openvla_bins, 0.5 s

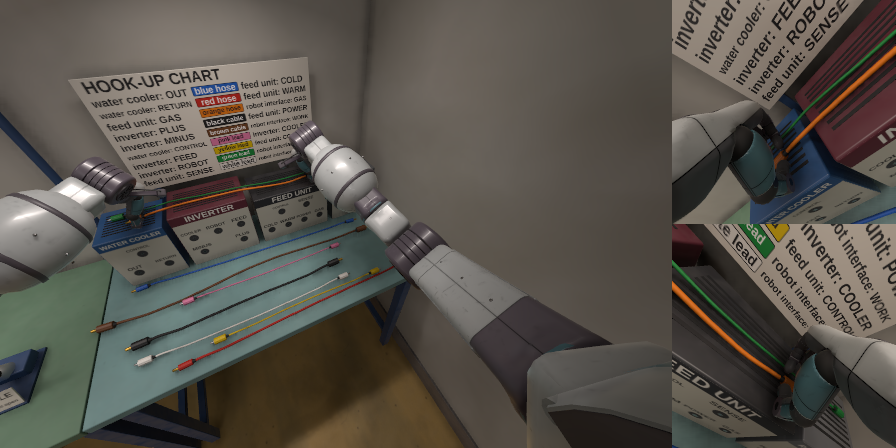R -104 -192 948, 22 54 81, -44 -69 58, 10, tips 24 36 133, 26 80 135, 9 54 92. L -618 -17 761, -30 73 62, 44 68 -59, 11, tips 24 -36 133, 26 -80 135, 9 -54 93. Base. Camera 736, 0 -72 -69

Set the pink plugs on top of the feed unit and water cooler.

137 116 92 128 128 128 22 128 128 128 128 128 128 128 128 128 137 122 99 128 128 128 23 128 128 128 128 128 128 128 128 128 128 128 128
